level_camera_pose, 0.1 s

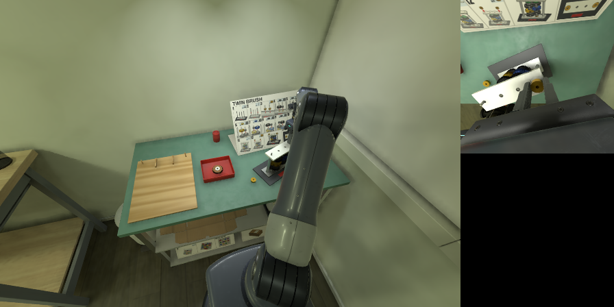R 301 557 630, 0 100 -1, 86 0 51, 25. Base. Head -16 46. Camera 1543, 0 72 69, 100 0 0
R575639407500600499586500551025 B500500500 E500500

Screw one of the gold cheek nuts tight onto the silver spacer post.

R575639408500600500600500502016 E499500
